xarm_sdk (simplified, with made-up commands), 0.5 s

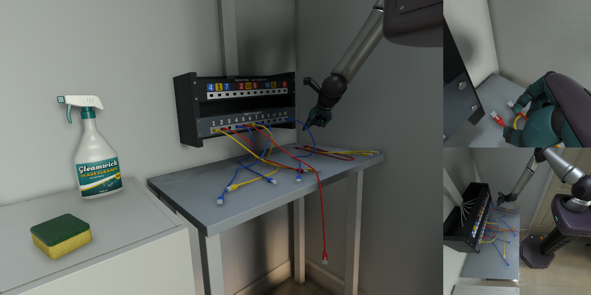R 590 -263 886, 57 18 -80, 29 -96 -1, 11, tips 15 28 124, 15 65 125, 6 43 74, -10 40 66, -21 39 60. Base. Camera -43 588 1031, 82 -53 -20, -56 -83 -8
arm.set_servo_cartesian([589.8, -262.9, 886.2, -179.1, -36.5, 16.1])
arm.set_gripper_position(101)
arm.move_thumb(15.2, 27.7, 124.5)
arm.move_index(15.5, 65.0, 125.1)
arm.move_middle(6.1, 43.3, 74.5)
arm.move_ring(-10.3, 40.5, 65.6)
arm.move_little(-21.0, 39.2, 59.5)
base.move(0.0, 0.0, 0.0)

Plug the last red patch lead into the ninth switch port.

arm.set_servo_cartesian([619.0, -289.4, 820.9, -178.8, -35.4, 18.2])
arm.set_gripper_position(98)
arm.move_thumb(15.1, 28.1, 124.4)
arm.move_index(15.3, 65.4, 125.2)
arm.move_middle(5.7, 43.2, 73.8)
arm.move_ring(-10.4, 40.5, 65.7)
arm.move_little(-21.2, 39.1, 59.0)
base.move(0.2, 0.0, 0.0)
